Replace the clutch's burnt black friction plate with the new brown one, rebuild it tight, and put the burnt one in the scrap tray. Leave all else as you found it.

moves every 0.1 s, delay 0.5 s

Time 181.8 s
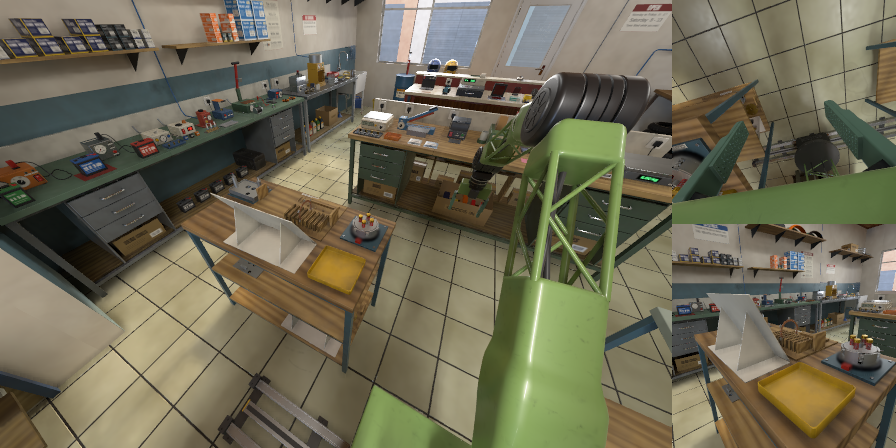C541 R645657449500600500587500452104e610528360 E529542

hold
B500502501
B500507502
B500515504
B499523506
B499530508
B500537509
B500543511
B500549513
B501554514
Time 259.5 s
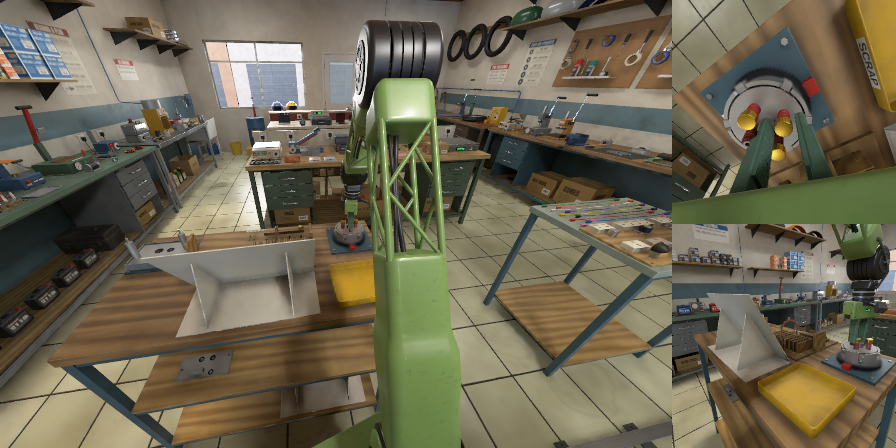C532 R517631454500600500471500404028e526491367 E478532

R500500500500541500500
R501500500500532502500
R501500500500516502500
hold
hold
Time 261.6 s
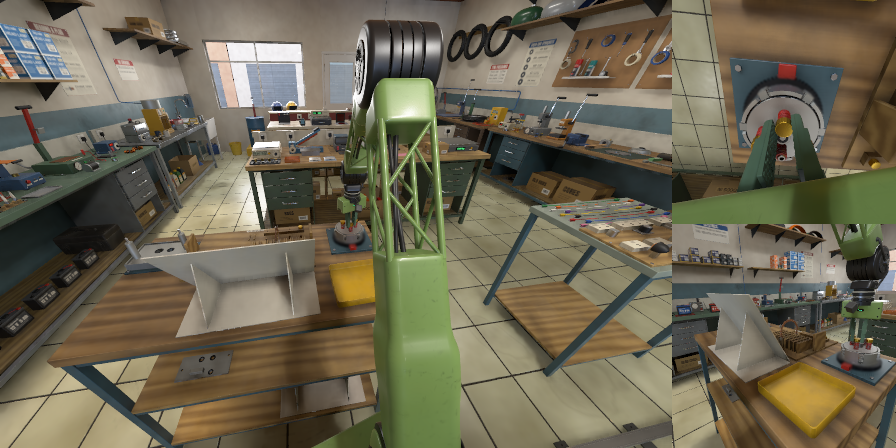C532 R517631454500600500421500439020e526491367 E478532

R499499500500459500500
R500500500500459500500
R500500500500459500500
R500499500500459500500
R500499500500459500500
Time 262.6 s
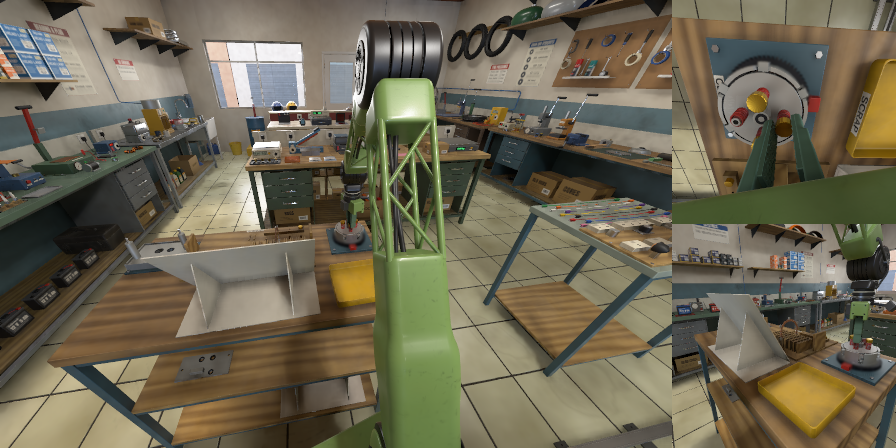C532 R517631454500600500559500419020e526492367 E478532

R500499499500459500500
R500499499500459500500
R500499499500459500500
R500499499499459500500
R500499499499459500500
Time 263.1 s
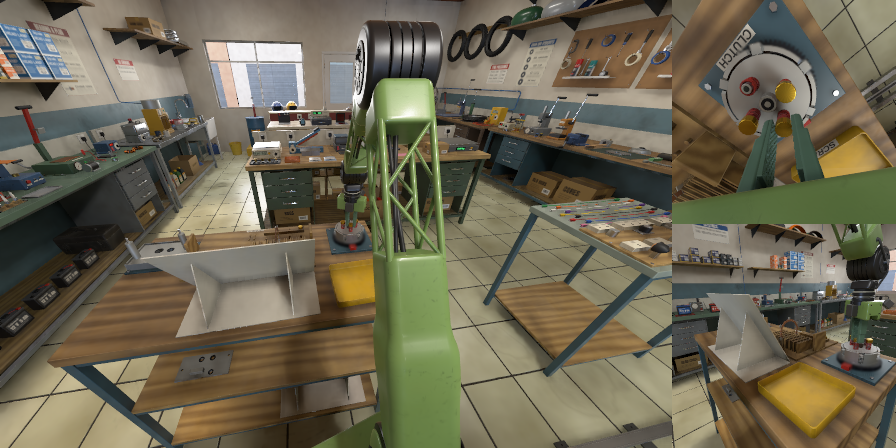C532 R517631454500600500599500484020e526491367 E478532

R500499499500459500500
R501499499500459500500
R501499499500459500500
R501499499500459500500
R500499499499458500500
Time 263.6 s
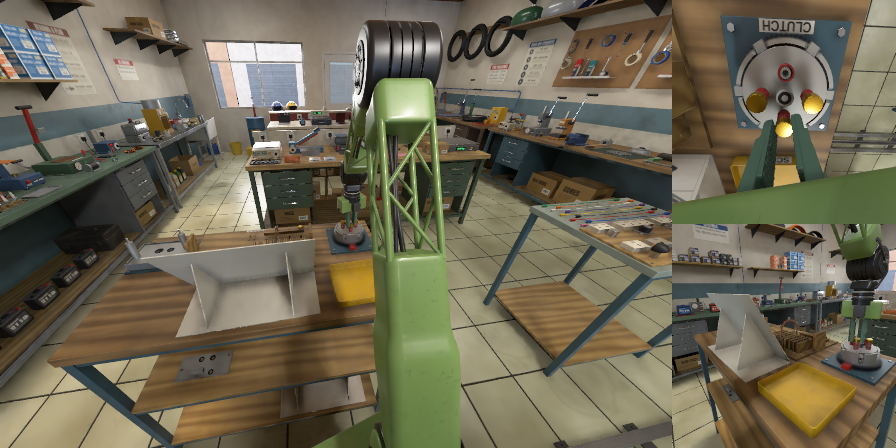C532 R517631454500600500582500558020e526492367 E478532

R500499499499458500500
R501500500500459500500
R501500500500459500500
R500500500500459500500
R500500500500459500500
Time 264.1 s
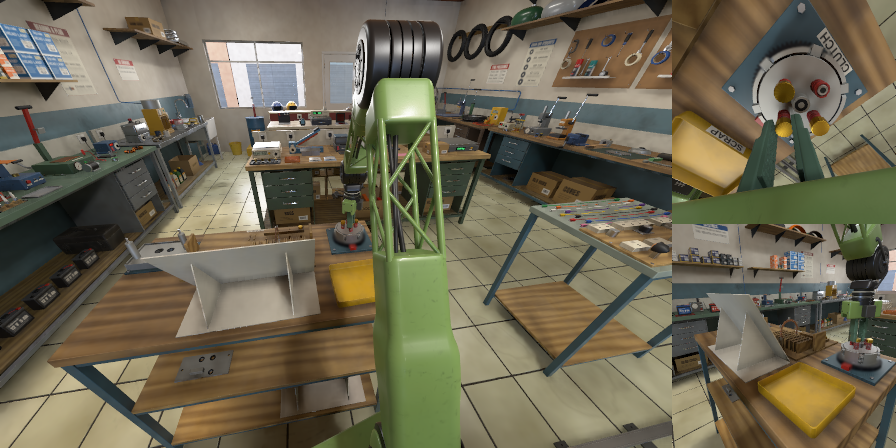C532 R517631454500600500518500598020e526491367 E478532

R500500500500459500500
R500500500500459500500
R500500500500459500500
R500500500500465500500
R500500500500481500500
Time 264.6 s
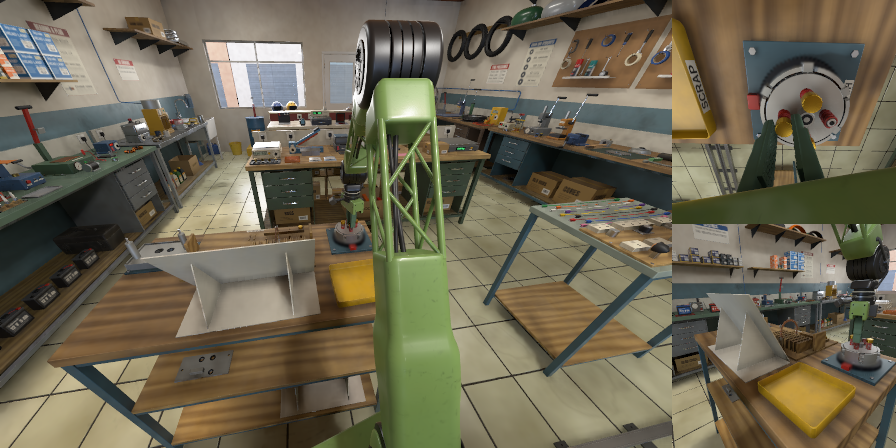C531 R517631454500600500444500583020e526491367 E478532

hold
hold
R500500500500500500510
R500500500500500500508
hold
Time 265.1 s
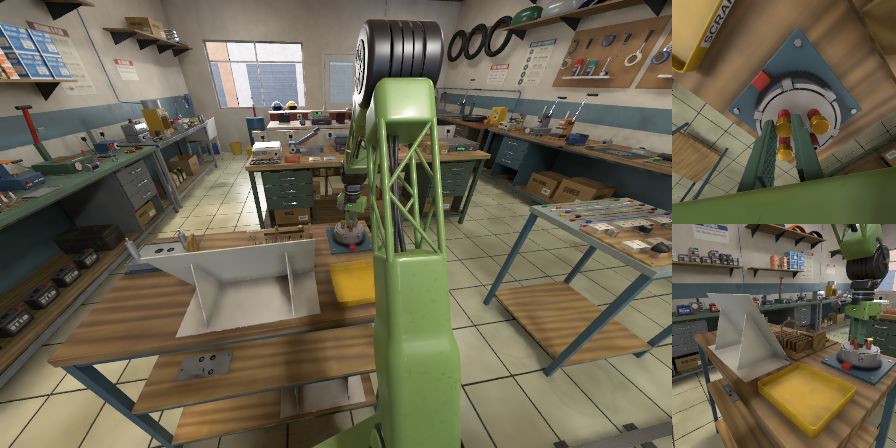C531 R517631454500600500404500527020e526491367 E478532

hold
R500500500500501500500
R500500500500514500500
R500500500500530500500
R500500500500539500500
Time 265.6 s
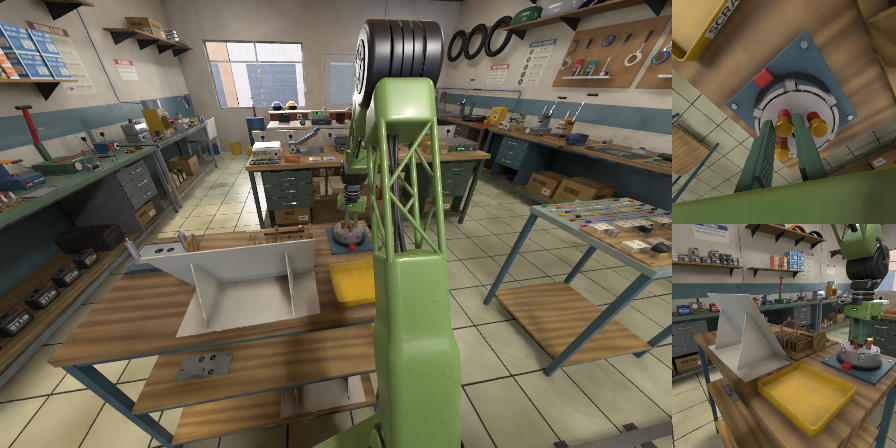C531 R517631454500600500403500526028e526491367 E478532

R500500500500541500500
R500500500500541500500
R500500500500541500500
R500500500500541500500
R500500500500541500500
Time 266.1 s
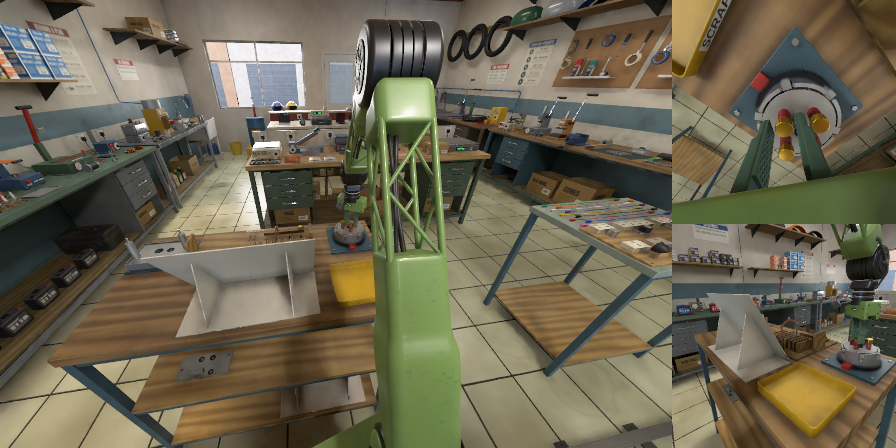C531 R517631454500600500415500553028e526491367 E478532

R500500500500542500500
R500500500500542500500
R500500500500541500500
R500500500500541500500
R500500500500541500500
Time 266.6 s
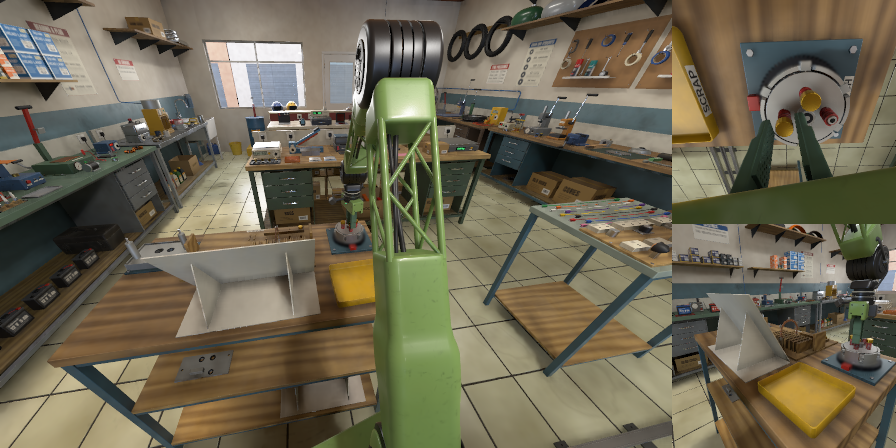C531 R517631454500600500477500597028e526491367 E478532

R500500500500541500500
R500500500500541500500
R500500500500541501500
R500500500500541501500
R500499500500541500500
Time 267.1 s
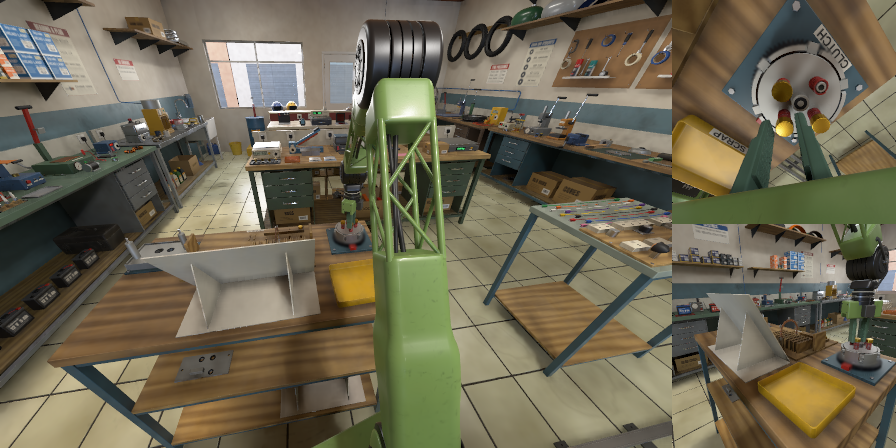C531 R517631454501600500552500585028e526491367 E478532

R500500500500541500500
R500500500500541500500
R500500500500541500500
R499500500500541500500
R500500500500541500500
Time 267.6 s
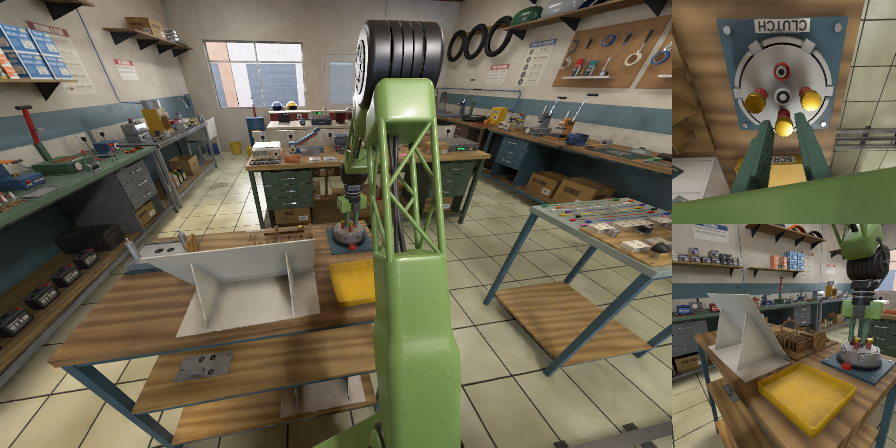C531 R517631454500600500597500525028e526491367 E478532

R500500500500541500500
R500500500500541500500
R500500500500541500500
R500500500500541500500
R500500500500541500500
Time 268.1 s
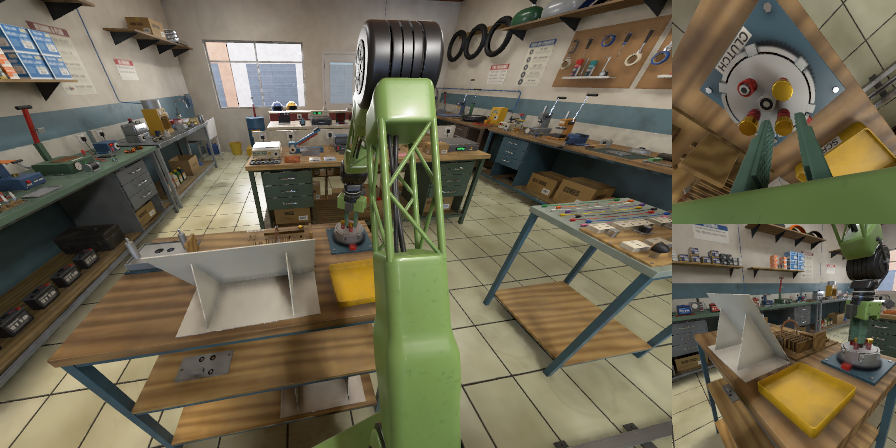C531 R517631454500600500586500450028e526491367 E478532

R500500500500541500500
R500500500500541500500
R500500500500541500500
R500500500500540500500
R500500500500540500500
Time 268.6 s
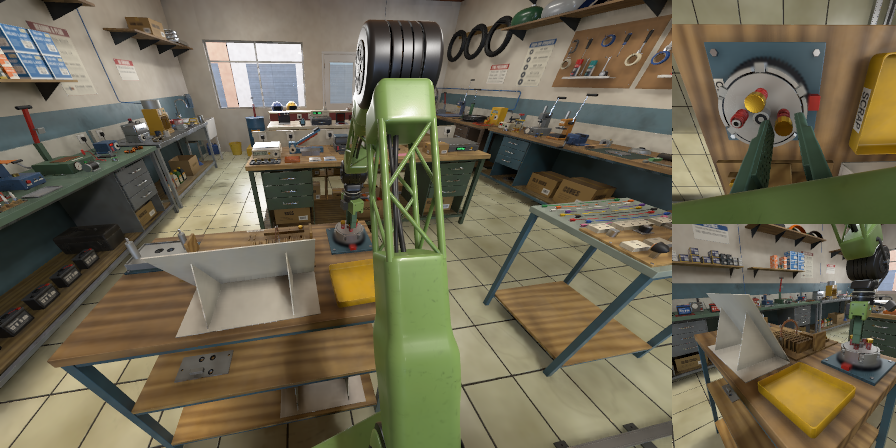C531 R517631454500600500527500404028e526491367 E478532

R500500500500540500500
R500500500500541500500
R500500500500541500500
R500500500500541500500
R501500500500535502500
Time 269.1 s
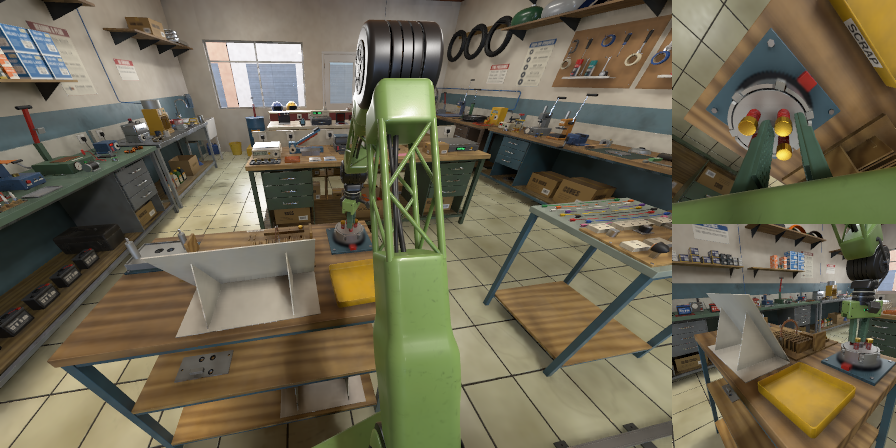C532 R517631454500600500452500412028e526491367 E478532

R501500500500519502500
hold
hold
R500500500500500500500
hold
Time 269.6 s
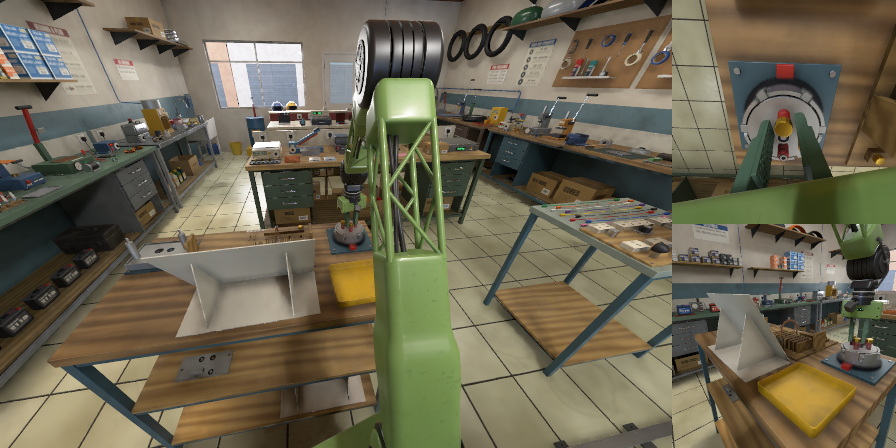C531 R517631454499600500405499470028e527491367 E478532

R500500500500500500472
hold
hold
hold
hold
hold
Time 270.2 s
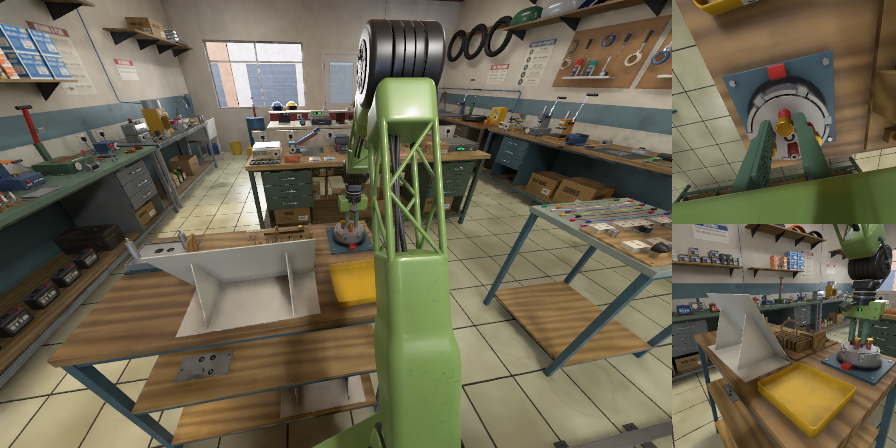C531 R518631454498600500402498480028e527491367 E478532

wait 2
R500500500500496499500
R499500500500481498500
R499499500500466498500
R500499500500460499500
R500500500500459500500
R500500500501459500500
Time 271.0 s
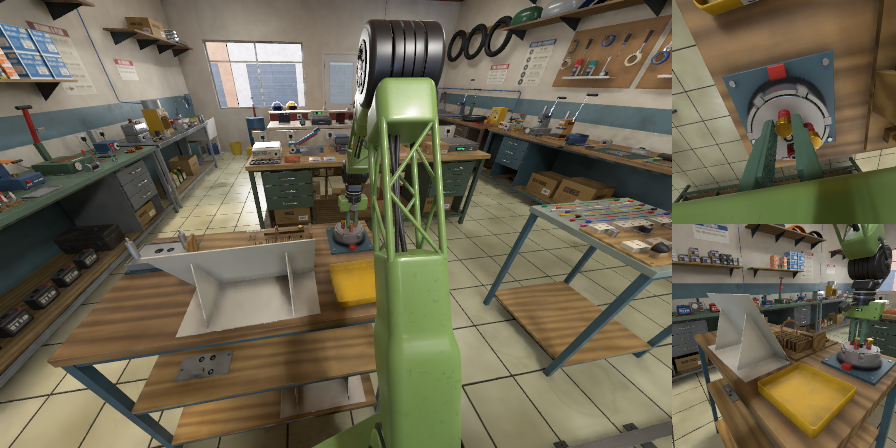C531 R518631454498600500402498479020e527491367 E478532

R500500500500459500500
R500499500500459500500
R500499500500459500500
R499500500500458500500
R499499500500458500500
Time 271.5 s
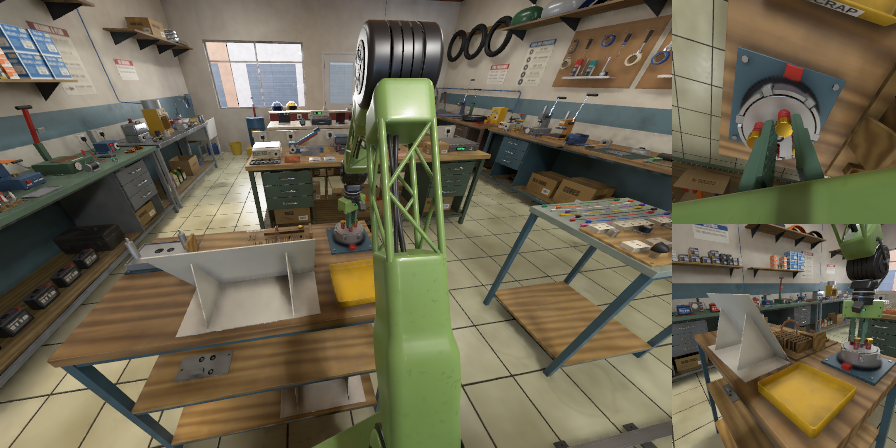C531 R517631454500600500435500424020e526491367 E478532

R500499500500459501500
R500499500500459501500
R500499500500459500500
R500499500501459500500
R500499500500459500500
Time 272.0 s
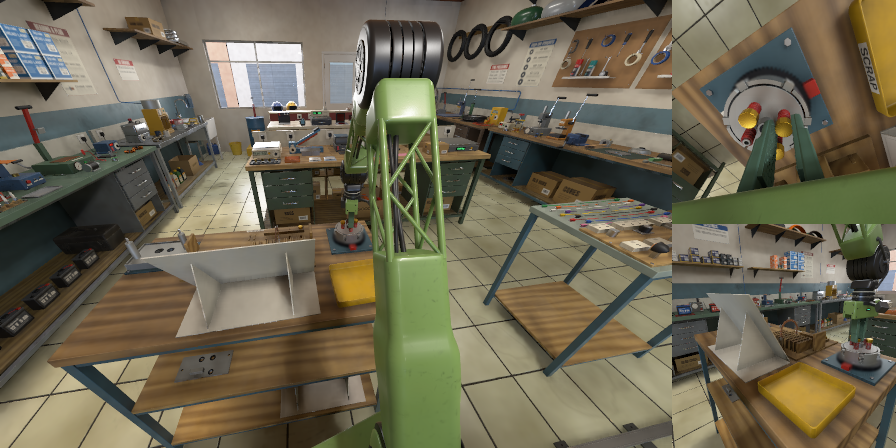C532 R517631454500600500507500400020e526491367 E478532

R500499500500459500500
R500499499500459500500
R500499499500459500500
R500499499500459500500
R500499499500459500500
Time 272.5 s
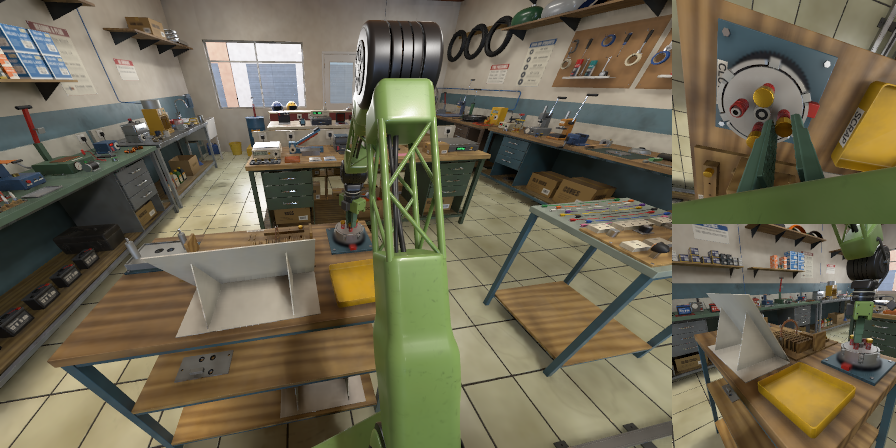C532 R517631454500600500575500434020e526491367 E478532

R500499499500458500500
R500499499500458500500
R500499499499459500500
R500499499499459500500
R500499499500459500500
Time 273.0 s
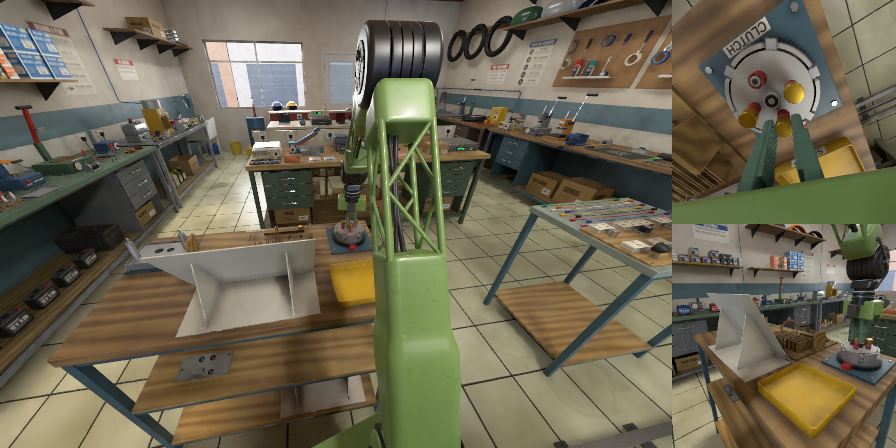C532 R517631454500600500600500505020e526491367 E478532

R501499499500459500500
R501499499499459500500
R501499499499459500500
R500499499500459500500
R500500499500459500500
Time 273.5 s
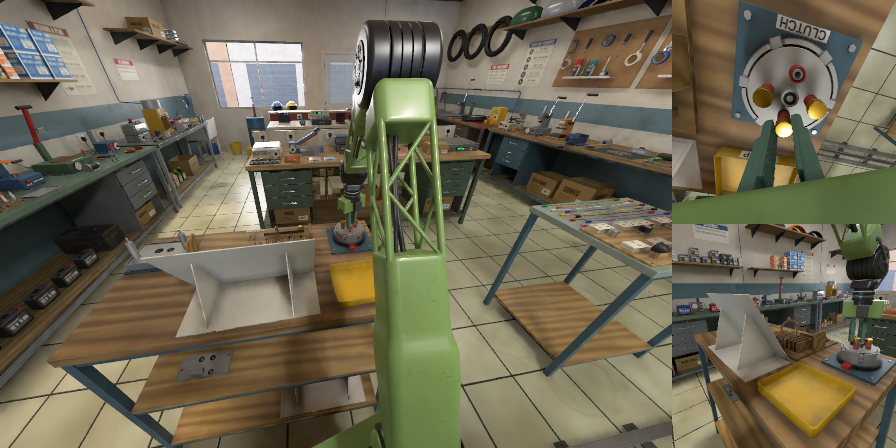C532 R517631454500600500561500579020e526491367 E478532

R500499500500459500500
R501499500500459500500
R501499500500459500500
R500499500500458500500
R500500500500458500500
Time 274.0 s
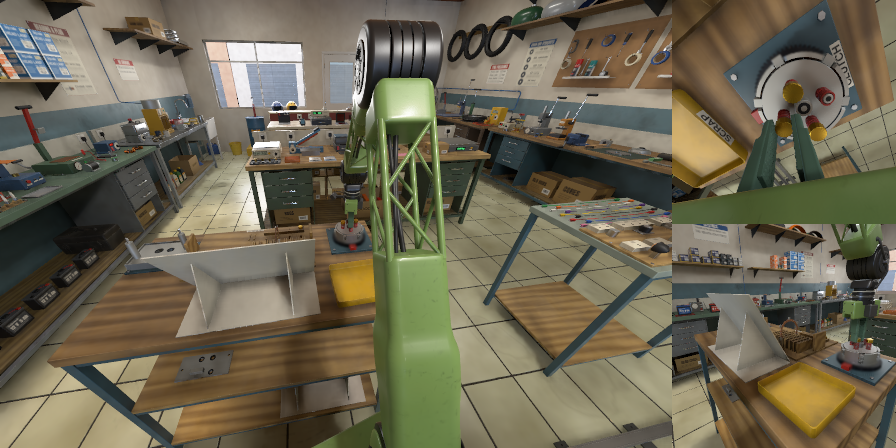C532 R517630454500600500496500600020e526491367 E478532

R500500500500459500500
R500500500500460500500
R500500500500471500500
hold
R500500500500498500500
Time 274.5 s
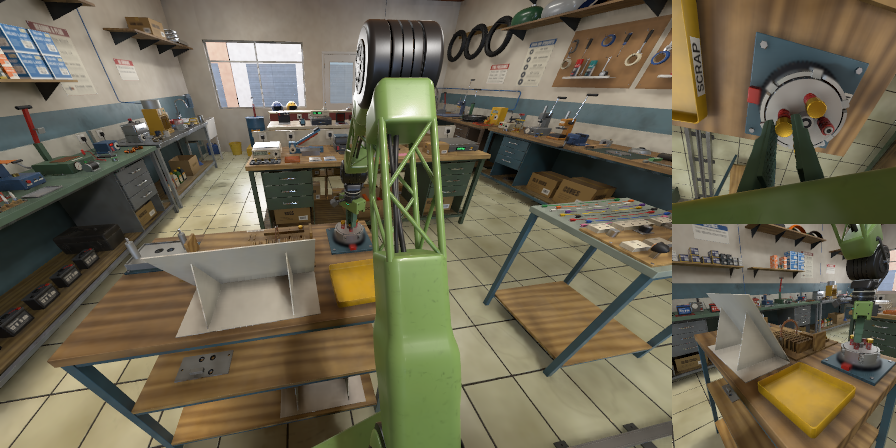C532 R517630454500600500427500568020e526491367 E478532

hold
R500500500500500500510
R500500500500500500508
hold
hold
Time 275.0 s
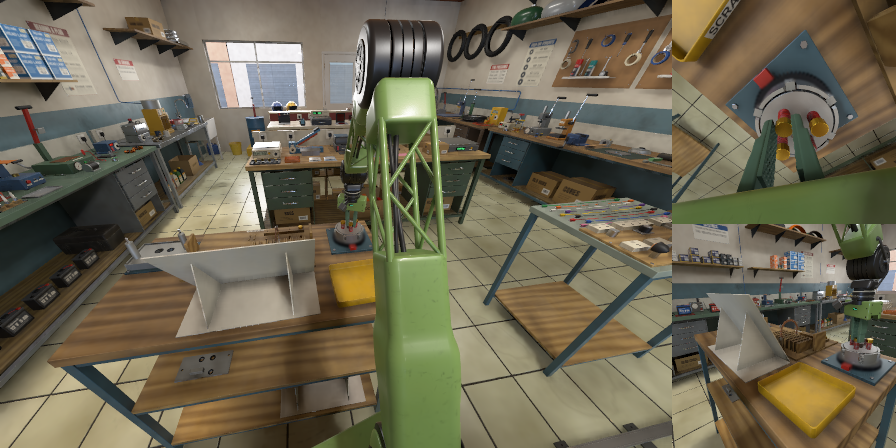C531 R517630454500600500403500526020e526491367 E478532

hold
R500500500500512500500
R500500500500529500500
R500500500500538500500
R500499500500540500500
R500499500500540500500
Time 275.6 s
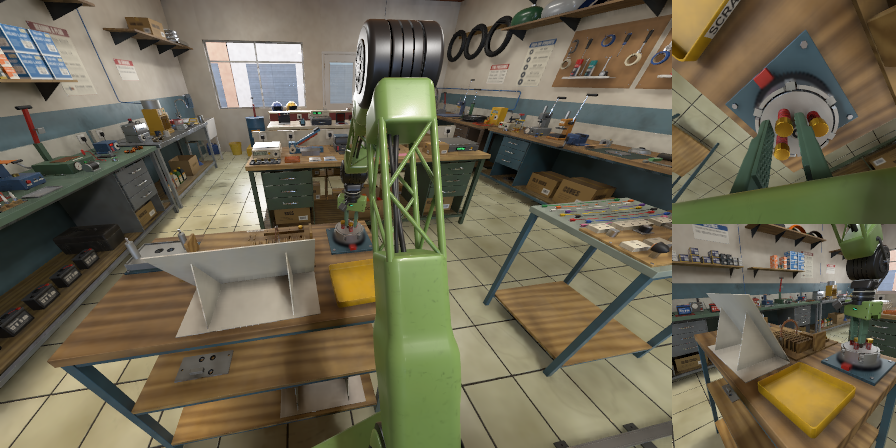C531 R517630454500600500403500526028e526491367 E478532

R500500500500540500500
R500501500500540500500
R500500500500540500500
R500500500500541500500
R500500500499541500500
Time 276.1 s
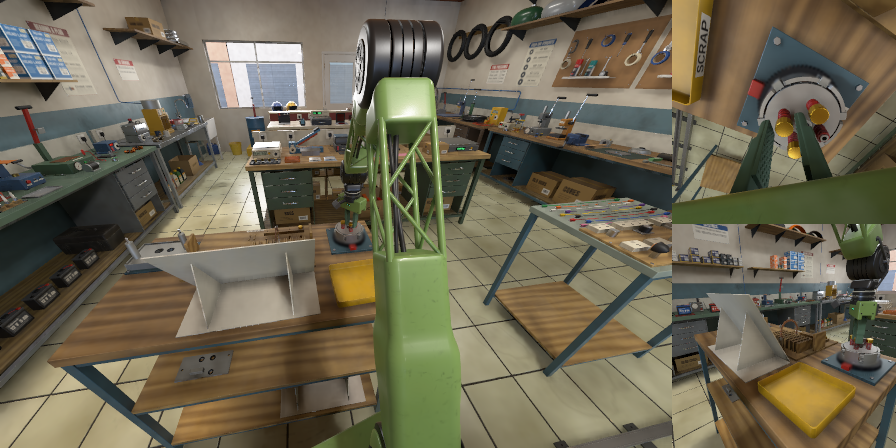C532 R517630454500600500434500575028e526491367 E478532

R500500500499540500500
R500500500500540500500
R500500500500540500500
R500500500500540500500
R500500500500540500500
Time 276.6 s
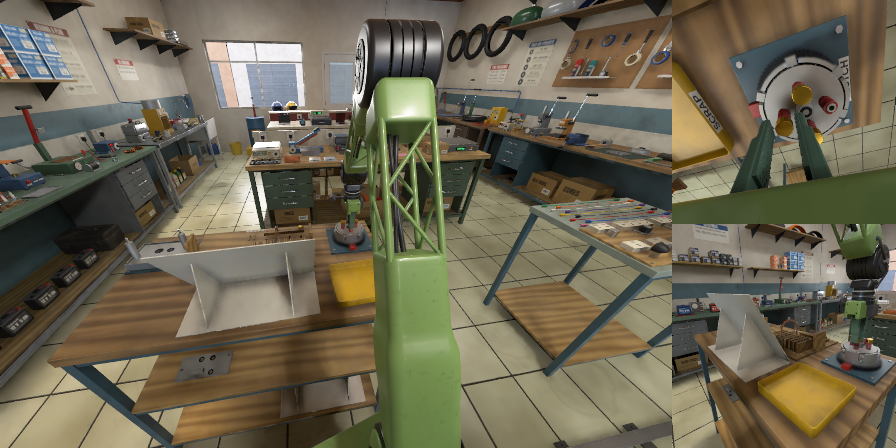C531 R517630454500600500504500600028e526491367 E478532

R499499500500541500500
R500500500500539500500
R500500500500525500500
hold
hold
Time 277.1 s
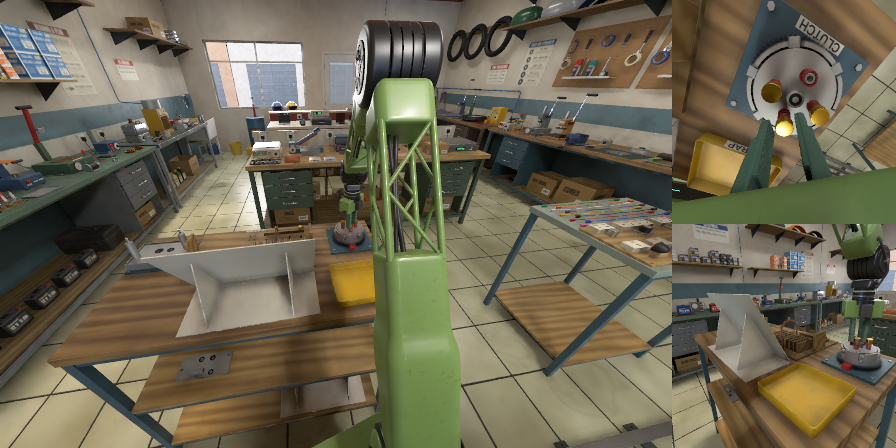C532 R517630454500600499571500570028e526491367 E478532

R500500500500500500500
hold
R500500500500500500472
hold
hold
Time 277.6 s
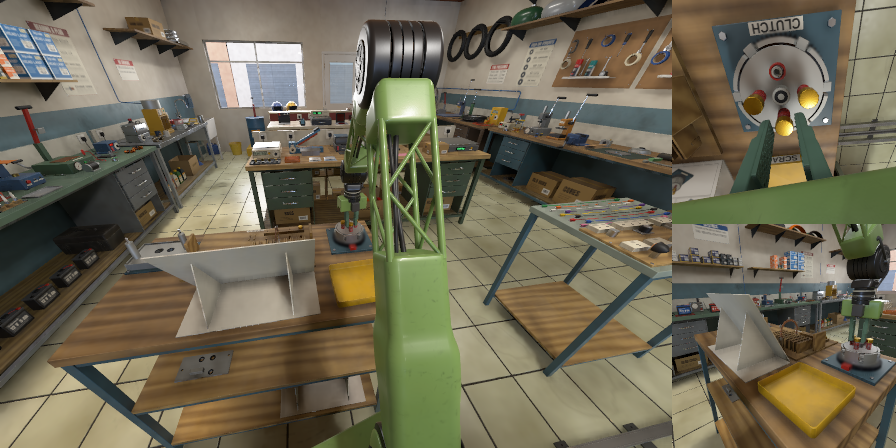C531 R517630454500600499595500531028e526491367 E478532

hold
R500500500500498500500
R500500500500485500500
R500500500500469500500
R500500500500461500500
R500500500500460500500
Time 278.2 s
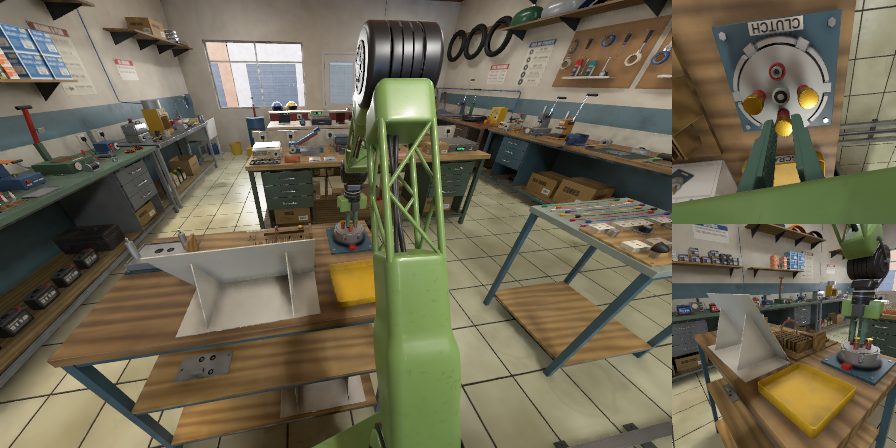C531 R517630454500600499595500531020e526491367 E478532

R500500500501460500500
R500500500501459500500
R500500500500459500500
R499500500500460500500
R499500500500460500500
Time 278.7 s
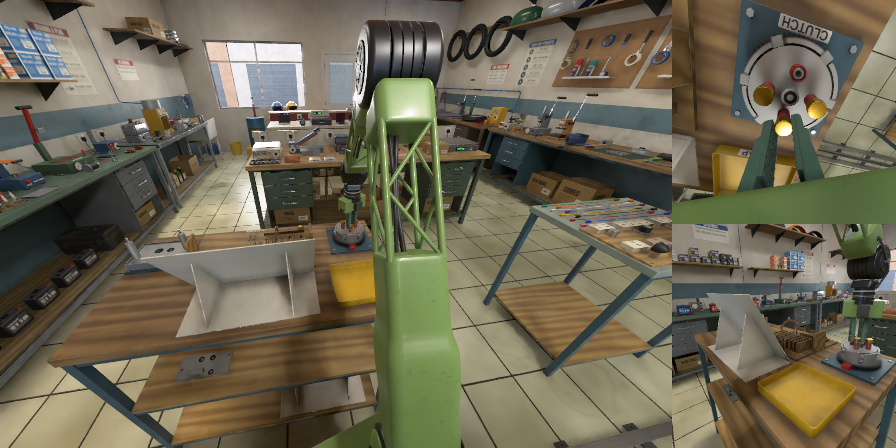C531 R517630454500600499560501580020e526491367 E478532

R500500500500459500500
R500500500500459500500
R500500500500460500500
R500500500500460500500
R500500500500460500500
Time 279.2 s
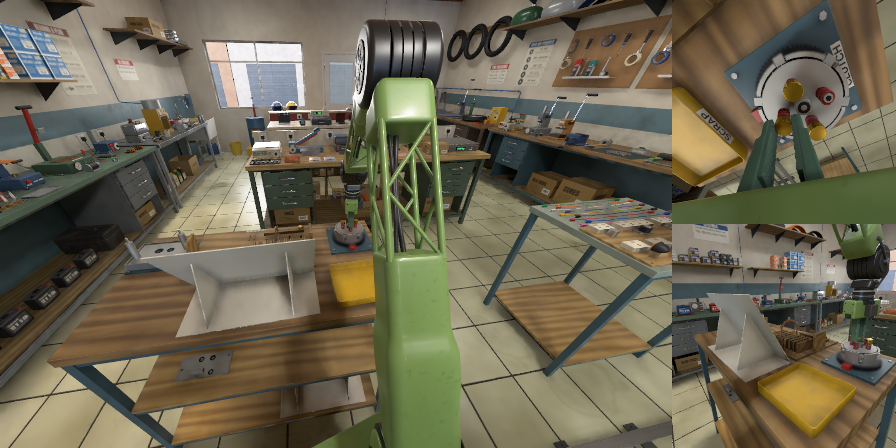C531 R517630454500600500495500600020e526491367 E478532

R500500500500460500500
R500499500500460500500
R500499500500463500500
R500498500500478500500
R500498500
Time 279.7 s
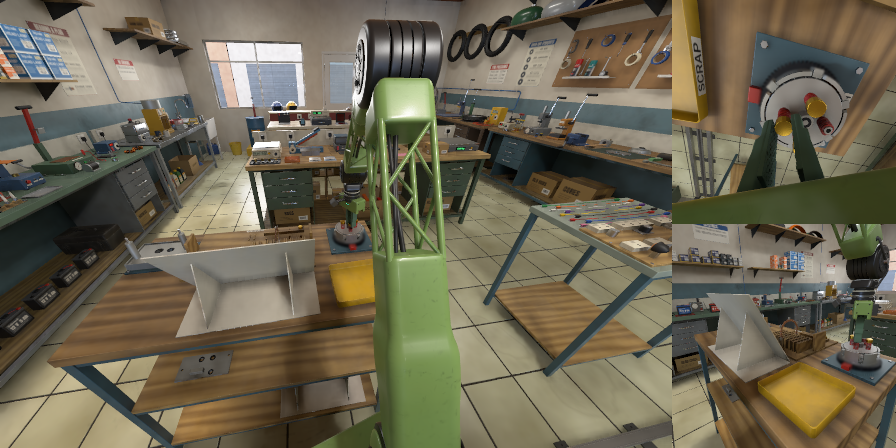C531 R517630454501600500428500569020e526491367 E478532

hold
hold
R500499500
R499491500500503501500
R496484501500507501500
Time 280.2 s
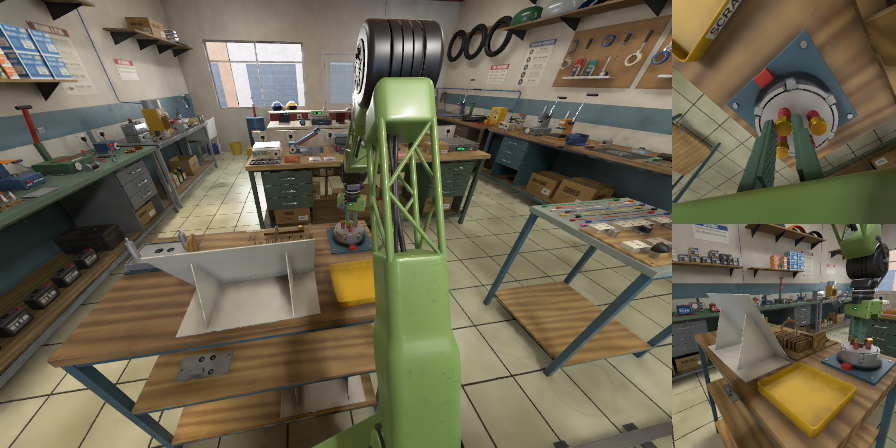C531 R517630454501600500403501526020e526491367 E478532

R488481503500518500500
R478484506500528499500
R472488508500533500500
R468491509500535500500
R467495510500536500500
R466496510500536500500
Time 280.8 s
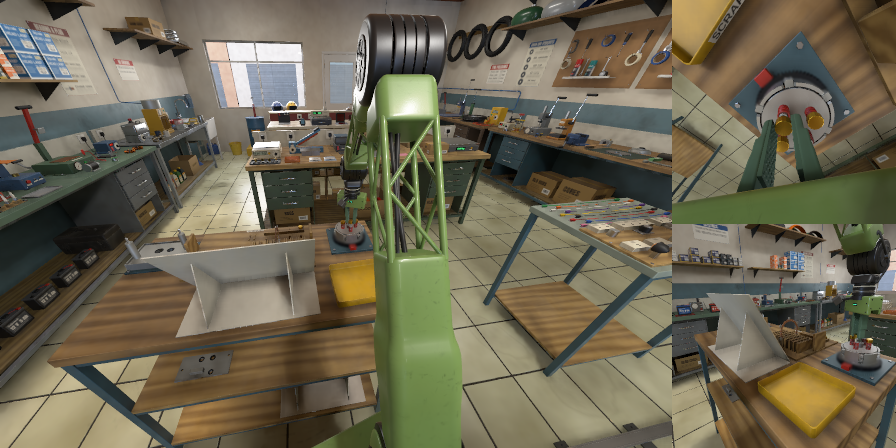C531 R516625454500600500406500534020e525489364 E478532

R467497510500537500500
R466498509500537500500
R466499510501536501500
R466500510500536501500
R466500510500536500500
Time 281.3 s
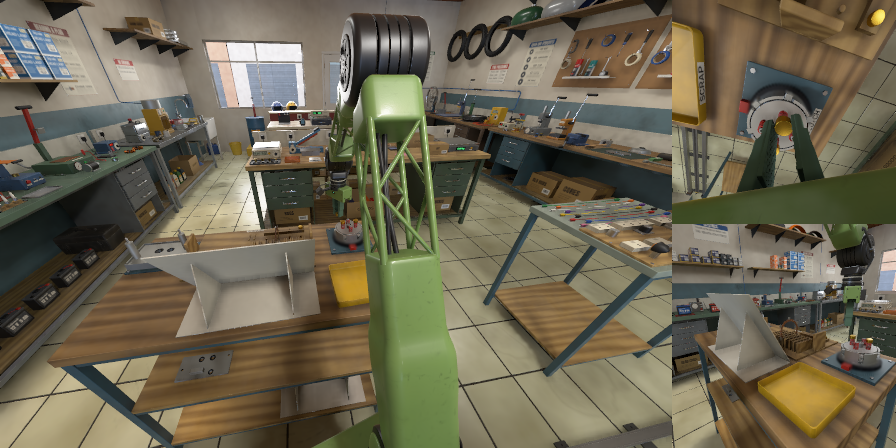C531 R498619459501600500451500587020e517491365 E478532

R466501510500536500500
R466503509500537500500
R467505510500537500500
R466506509501536500500
R468508509501536501500
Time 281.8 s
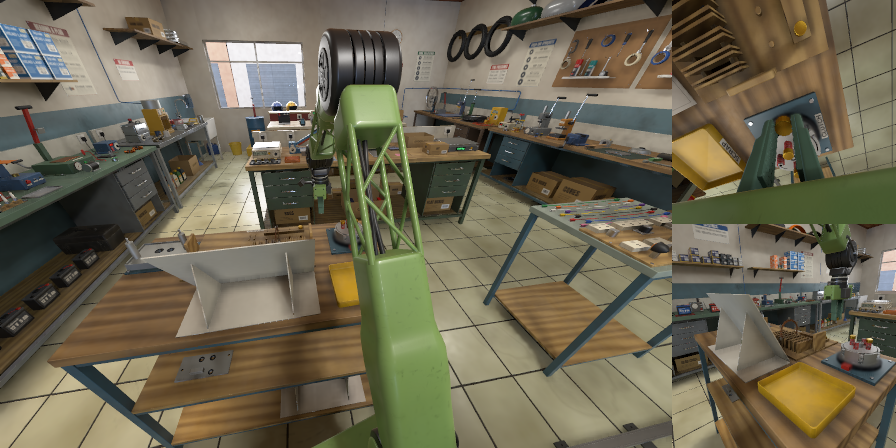C531 R481619464500600500511500599020e508496370 E478532

R468511509500536501500
R470516509500537500500
R472520508500537500500
R476524507500536500500
R482527505500535501500
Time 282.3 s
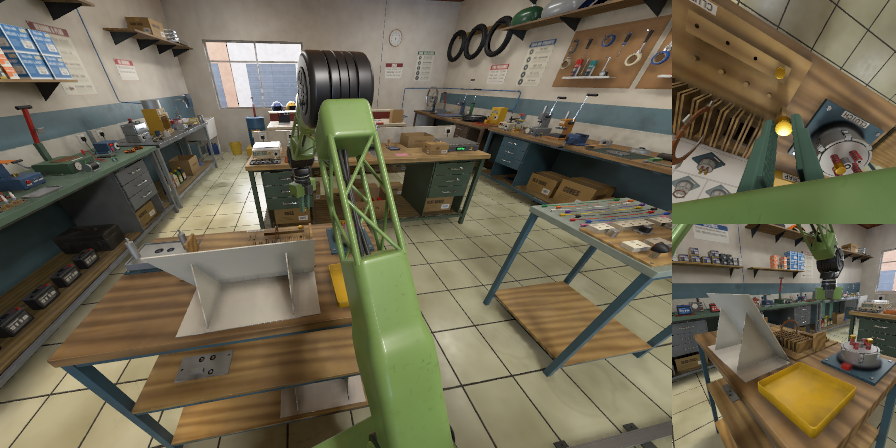C531 R463621469501600500571500570020e497502375 E478532

R487530503501534501500
R493527502501529500500
R497522501500520500500
R499514500500512500500
R500505500
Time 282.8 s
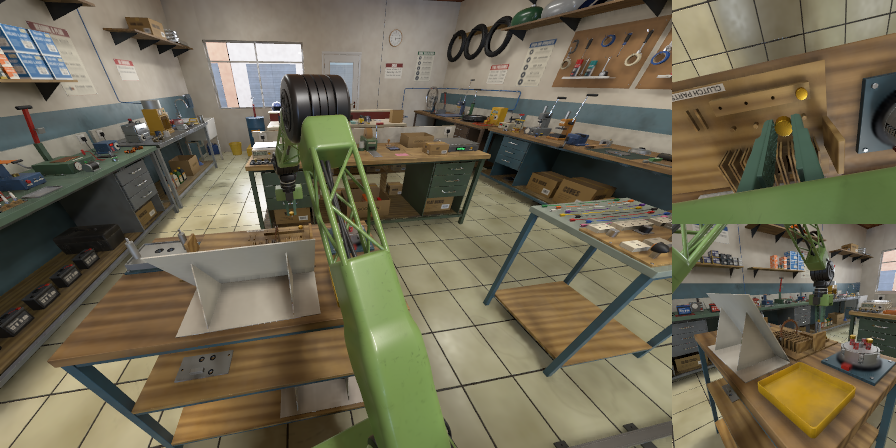C532 R449631473500600499600500509020e488511383 E478532

hold
hold
hold
R500505500
R500511500
